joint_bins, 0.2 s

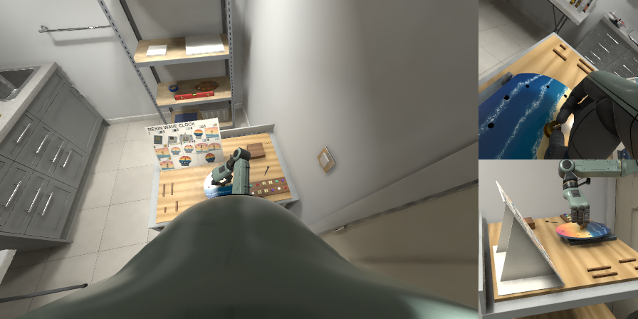R joints 4 12 79 36 -99 -101, 499 83 64, 0 0 -100, -18 98 0, 5, tips 22 38 129, 24 71 130, 8 54 76, -14 51 68. Torso joints 822. Base. Camera 98 -3 968, 53 -2 -85, -4 -100 0

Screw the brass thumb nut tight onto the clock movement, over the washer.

127 129 125 128 130 128 0 128 128 128 128 128 128 128 128 128 128 128 128 128 128 128 128
